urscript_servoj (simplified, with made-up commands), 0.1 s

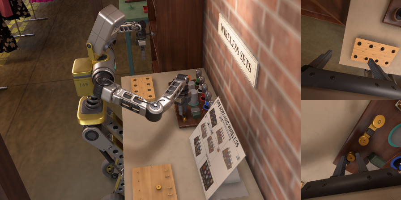R joints 70 32 -73 90 -110 101 99, 478 -159 61, -1 -9 -100, 70 71 -7, 30. L joints 107 93 -90 128 -80 104 -143, 290 370 192, 0 0 -100, 0 -100 0, 110. Torso joints 373. Base. Camera 241 -1636 1216, 3 82 -58, 99 -9 -7
right: servoj([1.2243, 0.5577, -1.2700, 1.5771, -1.9113, 1.7599, 1.7215])
right: rq_move(184)
left: servoj([1.8709, 1.6228, -1.5747, 2.2411, -1.3955, 1.8104, -2.5011])
left: rq_move(0)
set_torso([0.373])
set_base([0.000, 0.000, 0.0000])

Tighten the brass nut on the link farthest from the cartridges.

right: servoj([1.2557, 0.5683, -1.3148, 1.5783, -1.8790, 1.7283, 1.2127])
set_base([0.000, 0.000, 0.0002])
